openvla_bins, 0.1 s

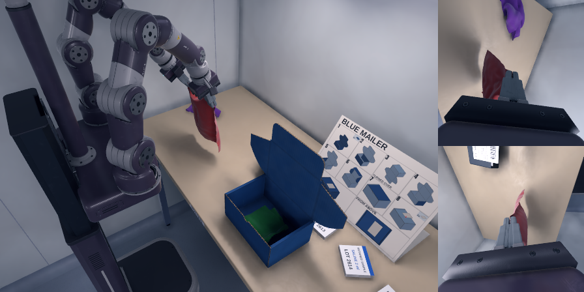R -26 -159 1166, 25 54 80, -75 63 -20, 2. L -132 -262 1314, 47 44 77, 69 -73 -1, 2. Base. Camera 951, -3 -75 -66

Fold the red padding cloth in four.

127 130 127 124 130 132 1 127 128 127 123 121 137 0 128 128 128
